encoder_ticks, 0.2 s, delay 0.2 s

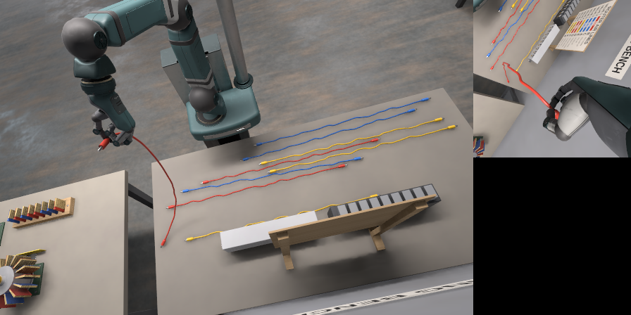R joints 26 -15 81 80 -101, 385 -200 1501, 22 -77 -60, 53 61 -59, 0, tips 18 38 107, 20 54 108, 7 45 63. Torso joints 703. Base. Camera 778 141 2004, -46 -7 -89, 20 96 -18
2347,1879,2970,2962,899,0,18,38,107,20,54,108,7,45,63,703,0,0,2048

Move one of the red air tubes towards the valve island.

2215,1880,3034,3009,863,0,19,47,102,21,47,104,7,45,62,703,0,0,2048
